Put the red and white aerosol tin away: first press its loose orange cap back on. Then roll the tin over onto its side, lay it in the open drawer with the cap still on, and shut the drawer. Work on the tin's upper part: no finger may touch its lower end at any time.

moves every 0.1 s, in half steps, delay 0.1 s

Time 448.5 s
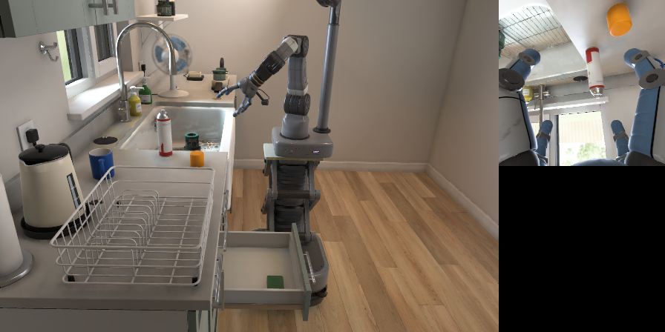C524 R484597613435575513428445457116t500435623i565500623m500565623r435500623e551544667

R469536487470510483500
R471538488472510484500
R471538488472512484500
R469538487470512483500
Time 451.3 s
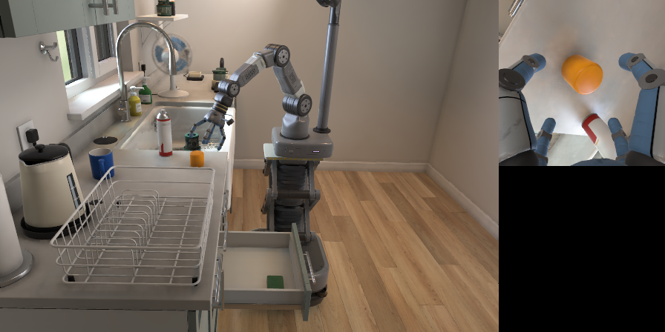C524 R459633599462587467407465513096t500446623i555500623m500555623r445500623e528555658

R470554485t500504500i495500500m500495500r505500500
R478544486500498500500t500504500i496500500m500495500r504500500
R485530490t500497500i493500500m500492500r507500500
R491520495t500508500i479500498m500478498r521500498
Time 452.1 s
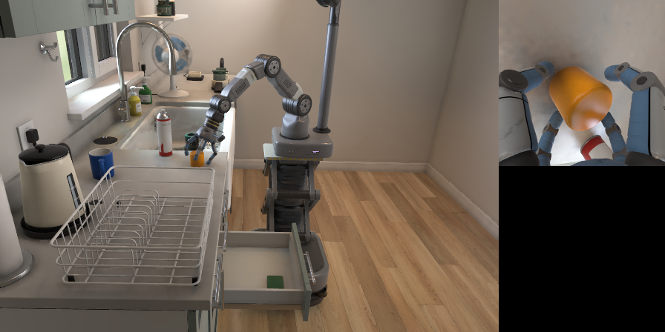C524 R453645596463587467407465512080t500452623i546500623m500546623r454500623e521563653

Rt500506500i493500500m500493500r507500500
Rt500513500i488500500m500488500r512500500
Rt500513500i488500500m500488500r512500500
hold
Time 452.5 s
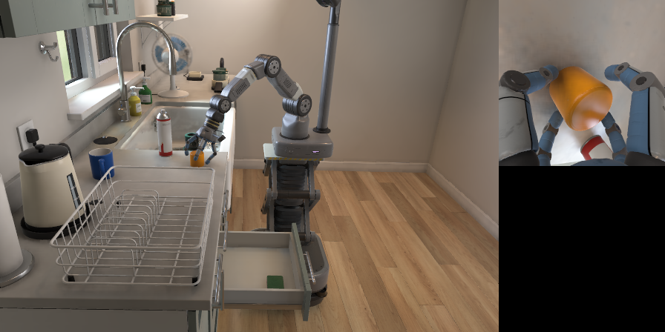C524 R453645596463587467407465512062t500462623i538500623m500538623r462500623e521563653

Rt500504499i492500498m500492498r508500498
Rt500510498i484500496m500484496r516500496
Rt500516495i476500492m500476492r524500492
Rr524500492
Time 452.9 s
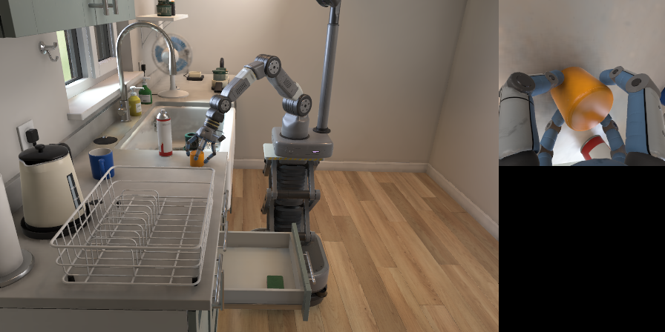C524 R453645596463587467407465512054t500466623i534500623m500533622r466500623e521563653

hold
Rr522500492
hold
hold
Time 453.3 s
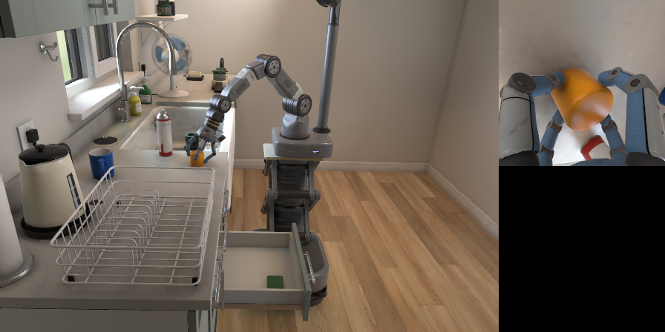C524 R453645596463587467407465512052t500467622i533500623m500533622r467500623e521563653

R500494503
R500484503e500486500
R500468503e500470500
R499454502e500458500
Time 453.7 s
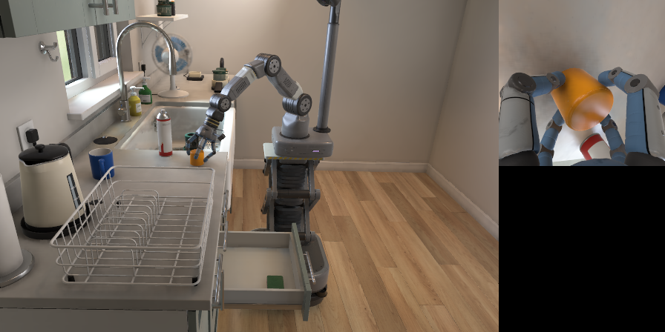C524 R453642596463587467407465512052t500467622i533500623m500533622r467500623e521559653

R502446501e502454501
R502448501e502454501
R502454501e500458500
R499458502e498460499
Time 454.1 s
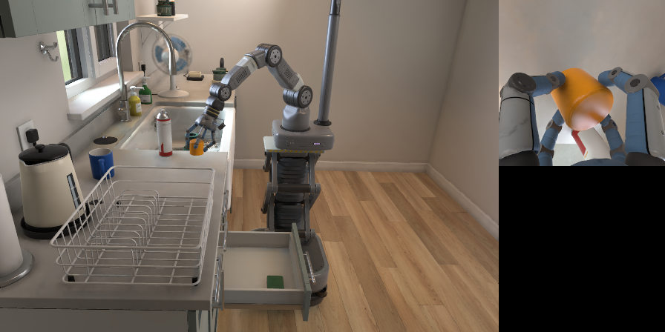C524 R453631596463587467407465512052t500467622i533500623m500533622r467500623e522550654

R499458502e500460500
R500462503e498460499
R502460501e500458500
R502458501e500458500
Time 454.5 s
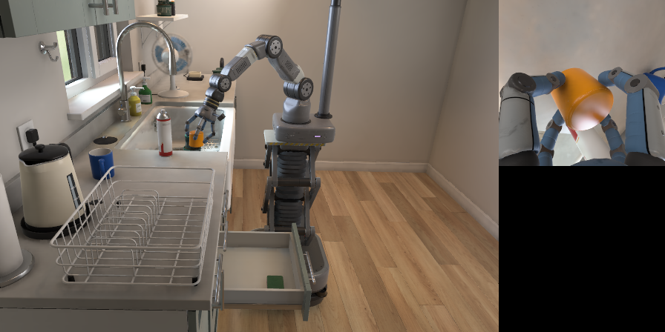C524 R453622596463587467407465512052t500467622i533500623m500533622r467500623e521541653

R502464501e498460499
R500480503e497472497
hold
Ri479499493r522499493
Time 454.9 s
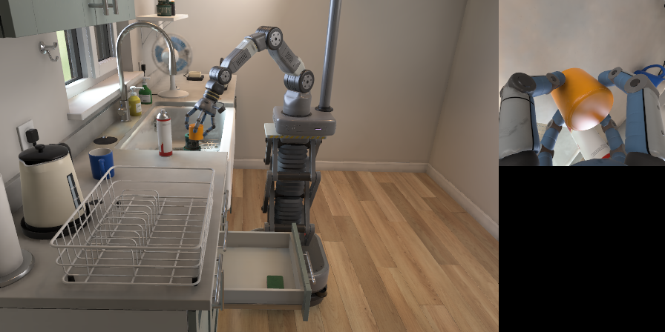C524 R453618596463587467407465512052t500467622i533500623m500533622r467500623e521535653

Ri479499493r522499493
Ri479499493r522499493
Ri479498493r522498493
R495480503i479498493m500480493r522498492
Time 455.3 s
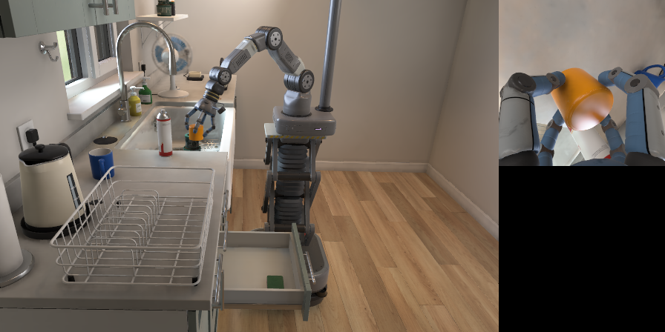C524 R453618596463587467407465512052t500467622i533500623m500533622r467500623e521535653

R485456508501502498500i479498493r522498492
R470436519503506497500i479498493r522498492
R450424534504510495500i479498493r522498492
R436424545505512497500i479498493r522498492
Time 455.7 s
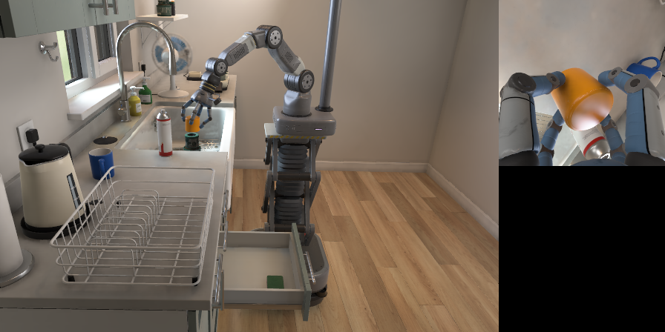C524 R447606599463588470407466515052t500467622i533500623m500533622r467500623e520534656

R433428551504516498500i479498493r522498492
R431434554502520501500i479498493r522498492
R427442556498524506500i479498493r522498492
R427458556495524506500i479498493r522498492
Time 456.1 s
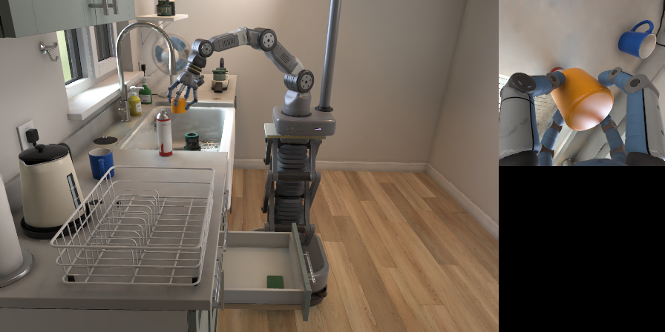C524 R431592611459588477410466528052t500467622i533500623m500533622r467500623e514538659

R430480551496520505500i479498493r522498492
R441500545497514503500i479498493r522498492
R456508536497508503500i479498493r522498492
R475508523499504502500i479498493r522498492
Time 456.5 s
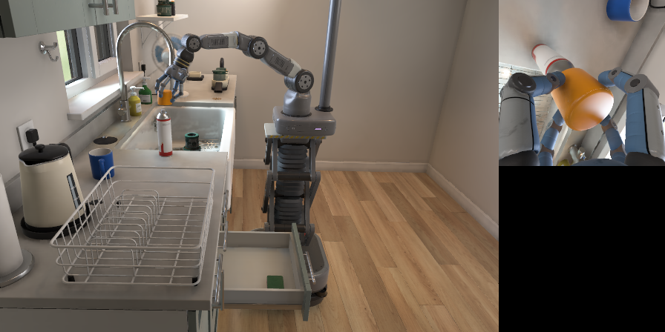C524 R418591620455587479415465539052t500467622i533500623m500533622r467500623e506546661

Ri479498493r522498492
R499498502i479498493r522498492
Ri479497493r522497492
R502498501i479497493r522497492
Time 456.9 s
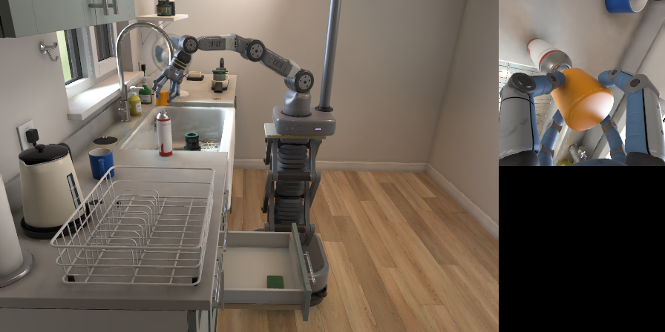C524 R417592621454587479415465539052t500467622i533500623m500533622r467500623e505548661

R503504500i479497493r522497492
R503516497i479497493r522497492
R505528494500500497500i479497493r522497492
R505534494i479497493r522497492
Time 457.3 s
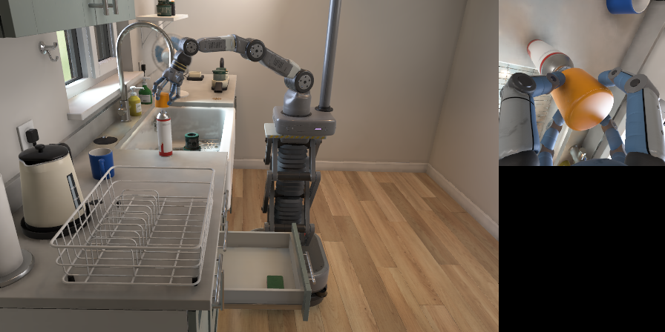C524 R417596620455587479415465539053t500467622i533500623m500533622r467500623e505548661

R504532493501500498500i479497493r522497492
R504526495i479497493r522497492
R504520498i479497493r522497492
R503514500i479497493m500480494r522497492
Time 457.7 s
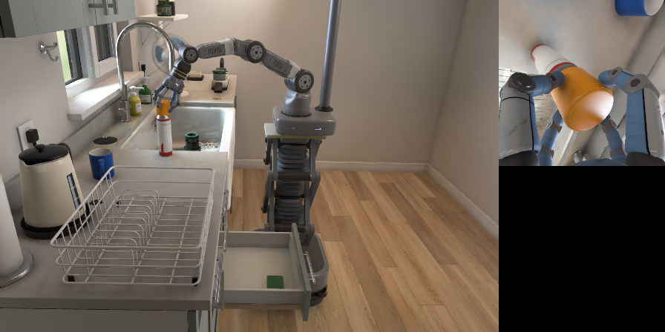C524 R418602619456587480415466539053t500466622i534500623m500533622r466500623e505549660

R502512501i479497493r522497492
R502512501i479497493r523497492
R502512501i479497493r523497492
R502514501i478497493r523497492
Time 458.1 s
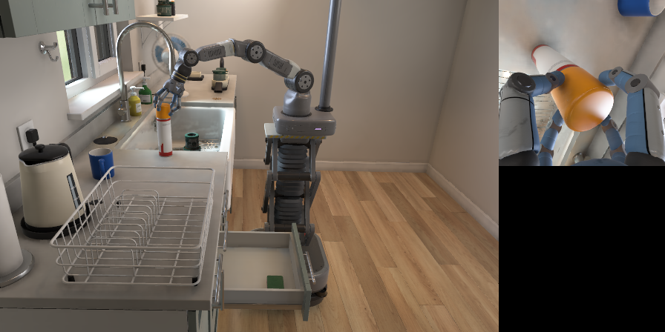C524 R418604619455587480415465539054t500466622i534500623m500533622r466500623e505549660

R500518500i478496492m500479493r523496492
R500522500i478496492r522496492
R500524500i478496492r522496492
R500522500i477496493r522496493
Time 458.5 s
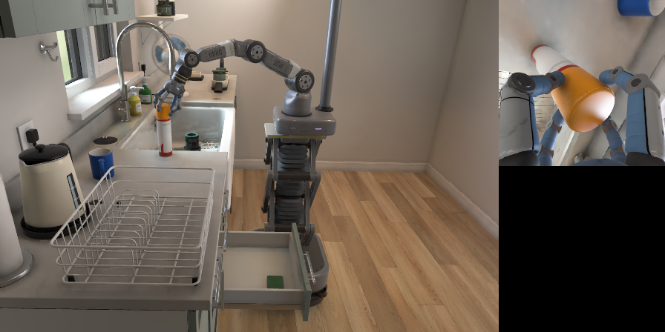C524 R418605619455587480415465539054t500466622i535500623m500534622r466500622e505549660

R500514500
R500500500
R500496500
R500496500
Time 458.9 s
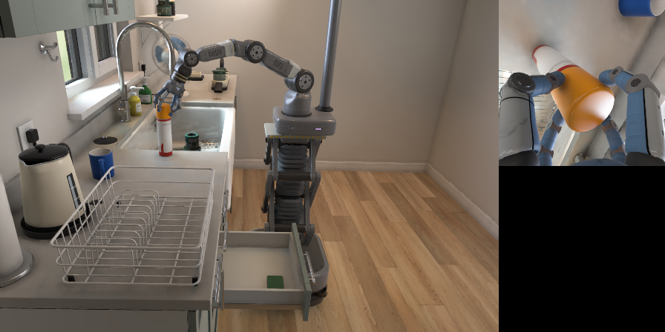C524 R418605619456588480414466539054t500466622i534500623m500534623r466500622e505549660

hold
hold
R499496502t500507498i488500497m500489497r512500497
R497494500t500501500i499500500m500500501r501500500
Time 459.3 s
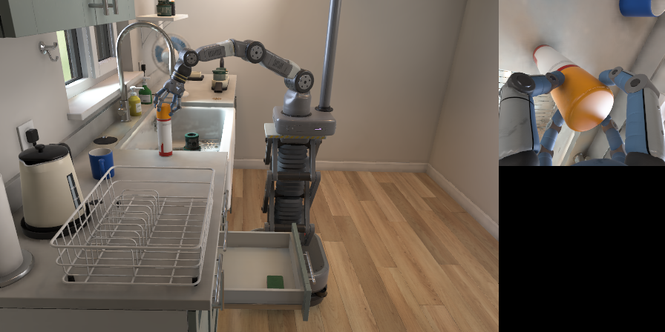C524 R418605619456588480414466539055t500465622i534500623m500534623r466500623e505550659

R496496499498500506500t500498500i502500500m500502500r498500500
R494500498494500513500t500496500i504500500m500504500r496500500
R493504496489500522500t500490500i511500499m500511499r490500500
R490504497485500527500t500475500i524500499m500524499r476500499
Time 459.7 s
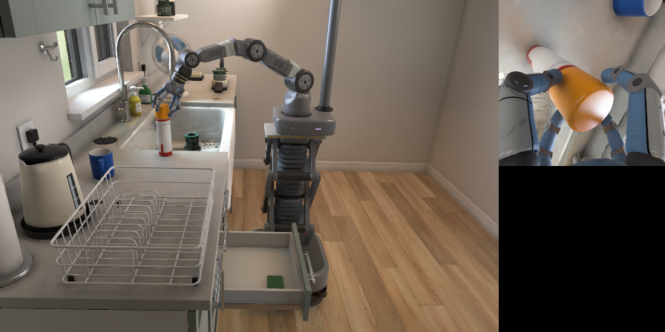C524 R416605618449583477418460541065t500460622i539500623m500539623r460500623e507546660

R490506497484500531500i522500500m500523500r476500500
R491510498484498534500t500486500i515500500m500515500
R496510499483498535500t500496500r494500500
R497512500483500535500
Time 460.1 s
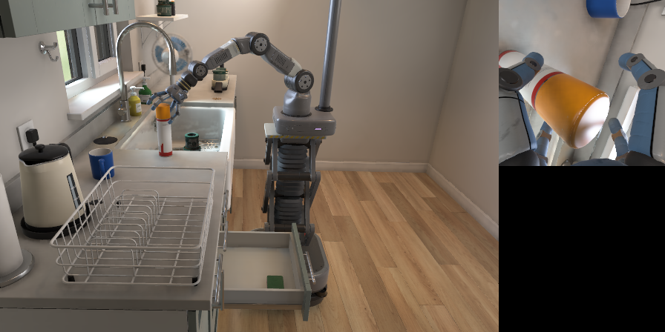C524 R414607617431565467429447546108t500439623i560500623m500560623r438500623e510541662

R497512500485500537500r501500500
R497514497485498537500
R497514497483498535500r501500500
R496514499483500535500
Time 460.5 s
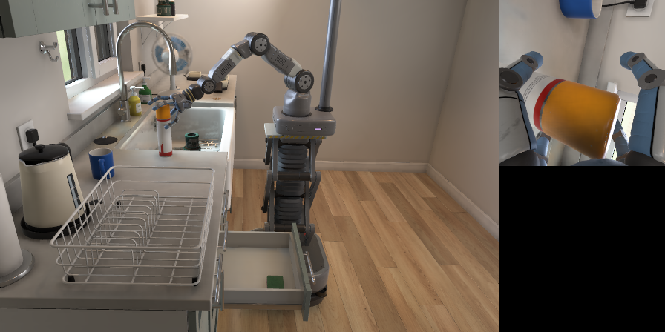C524 R413610617417540461444436552108t500439623i561500623m500560623r439500623e508543661

R494516498483500535500
R494516498483500535500
R494514498486500532500
R496514499487500528500
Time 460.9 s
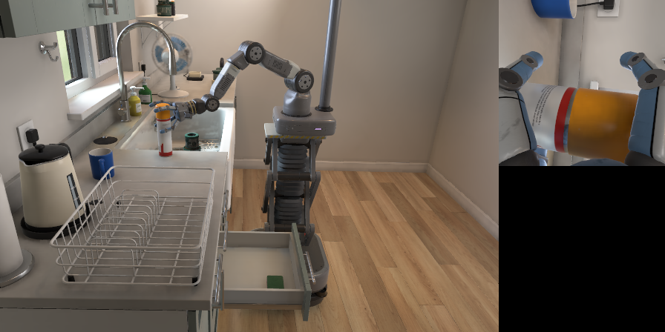C524 R411613616410514458461430560108t500439623i561500623m500560623r439500623e503553659

R497510500489500522500
R497506500491500516500
R500502500
R502500501
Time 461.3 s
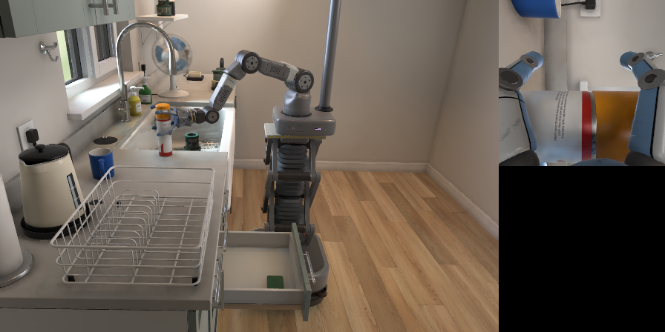C524 R411615616409500458470430564108t500439623i561500623m500560623r439500623e500560658

hold
hold
Rt500512500i489500500m500488500r512500500
hold
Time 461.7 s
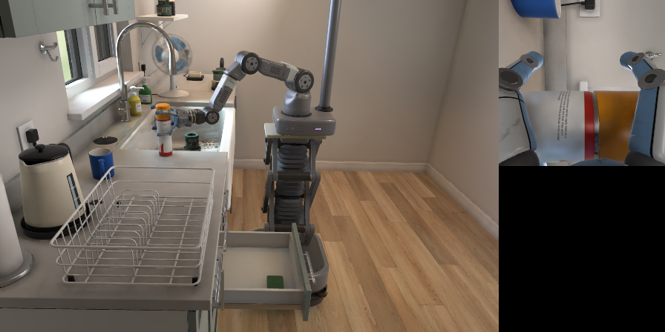C524 R411615616409500458470430564103t500441623i559500623m500558623r441500623e500560658

Rt500510500i489500500m500488500r512500500
Rt500505500i489500500m500488500r512500500
Rt500503500i489500500m500488500r512500500
Rt500504500i488500500m500488500r512500500
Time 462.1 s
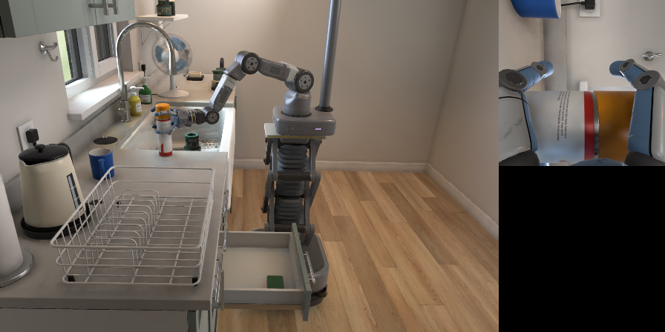C524 R411615616409500458470430564077t500452623i544500623m500543623r457500623e500560658

Rt500507500i488500500m500488500r512500500
Rt500509500i488500500m500488500r512500500
Rt500512500i489500500m500495500r507500500
Rt500512500i494500500m500502500r505500500
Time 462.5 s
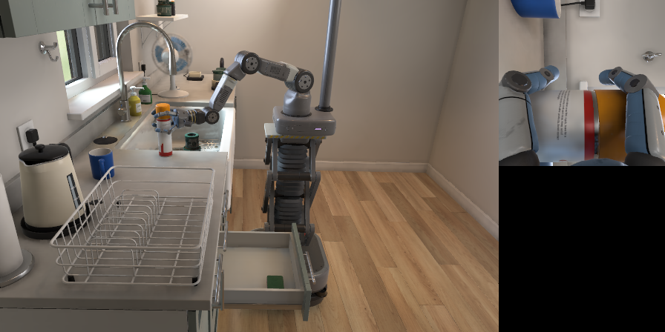C524 R411615616409500458470430564056t500462623i532500624m500531623r469500623e500560658

Rt500504500i498500499m500498499r502500499
Rt500503499i490500497m500486496r512500497
Rt500508497i481501493m500476492r521501493
Rt500514495i477501490m500475490r524501490
